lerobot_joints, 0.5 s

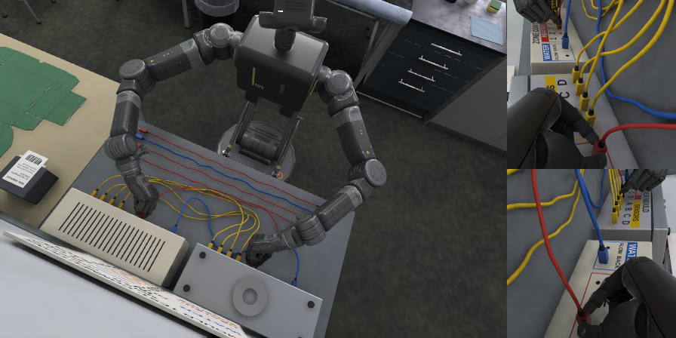R joints 83 43 -67 75 98 -44 -84, 705 -197 59, 71 2 -71, 1 100 4, 2, tips 13 35 124, 16 61 126, 6 45 63, -10 43 56, -22 42 51. L joints 81 43 -64 77 93 -46 -80, 702 195 59, 71 -1 -71, -2 100 -3, 3, tips 15 -35 124, 16 -61 126, 7 -45 63, -10 -43 56, -22 -42 51. Torso joints 181. Base. Camera 819 133 951, -42 -6 -90, -39 91 12
{"right_j1.pos": 83.5, "right_j2.pos": 43.2, "right_j3.pos": -67.3, "right_j4.pos": 75.5, "right_j5.pos": 97.9, "right_j6.pos": -44.3, "right_j7.pos": -83.5, "right_grip.pos": 2, "right_thumb_x.pos": 13.3, "right_thumb_y.pos": 35.4, "right_thumb_z.pos": 124.4, "right_index_x.pos": 15.5, "right_index_y.pos": 60.7, "right_index_z.pos": 126.3, "right_middle_x.pos": 6.5, "right_middle_y.pos": 44.8, "right_middle_z.pos": 62.7, "right_ring_x.pos": -10.0, "right_ring_y.pos": 42.8, "right_ring_z.pos": 55.9, "right_little_x.pos": -21.9, "right_little_y.pos": 42.1, "right_little_z.pos": 50.7, "left_j1.pos": 81.3, "left_j2.pos": 42.9, "left_j3.pos": -63.9, "left_j4.pos": 77.3, "left_j5.pos": 93.2, "left_j6.pos": -45.6, "left_j7.pos": -80.5, "left_grip.pos": 3, "left_thumb_x.pos": 15.3, "left_thumb_y.pos": -35.5, "left_thumb_z.pos": 123.9, "left_index_x.pos": 15.6, "left_index_y.pos": -60.8, "left_index_z.pos": 125.8, "left_middle_x.pos": 6.9, "left_middle_y.pos": -45.4, "left_middle_z.pos": 62.6, "left_ring_x.pos": -10.3, "left_ring_y.pos": -42.8, "left_ring_z.pos": 56.3, "left_little_x.pos": -21.6, "left_little_y.pos": -41.9, "left_little_z.pos": 51.4, "t1.pos": 180.5, "forward.pos": 0.0, "left.pos": 0.0, "turn_left.pos": 0.0}

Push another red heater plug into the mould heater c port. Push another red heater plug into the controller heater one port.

{"right_j1.pos": 88.0, "right_j2.pos": 52.0, "right_j3.pos": -73.0, "right_j4.pos": 100.5, "right_j5.pos": 53.3, "right_j6.pos": -46.8, "right_j7.pos": -24.7, "right_grip.pos": 9, "right_thumb_x.pos": 14.3, "right_thumb_y.pos": 30.1, "right_thumb_z.pos": 124.3, "right_index_x.pos": 15.7, "right_index_y.pos": 63.6, "right_index_z.pos": 125.8, "right_middle_x.pos": 6.5, "right_middle_y.pos": 43.8, "right_middle_z.pos": 66.7, "right_ring_x.pos": -10.0, "right_ring_y.pos": 41.7, "right_ring_z.pos": 59.9, "right_little_x.pos": -21.9, "right_little_y.pos": 41.1, "right_little_z.pos": 53.7, "left_j1.pos": 85.3, "left_j2.pos": 50.2, "left_j3.pos": -68.2, "left_j4.pos": 100.4, "left_j5.pos": 54.0, "left_j6.pos": -50.7, "left_j7.pos": -26.1, "left_grip.pos": 7, "left_thumb_x.pos": 15.4, "left_thumb_y.pos": -31.5, "left_thumb_z.pos": 123.5, "left_index_x.pos": 15.6, "left_index_y.pos": -61.9, "left_index_z.pos": 124.8, "left_middle_x.pos": 6.9, "left_middle_y.pos": -43.5, "left_middle_z.pos": 69.6, "left_ring_x.pos": -10.3, "left_ring_y.pos": -41.8, "left_ring_z.pos": 60.3, "left_little_x.pos": -20.6, "left_little_y.pos": -39.9, "left_little_z.pos": 56.4, "t1.pos": 180.7, "forward.pos": 0.0, "left.pos": 0.0, "turn_left.pos": 0.0}
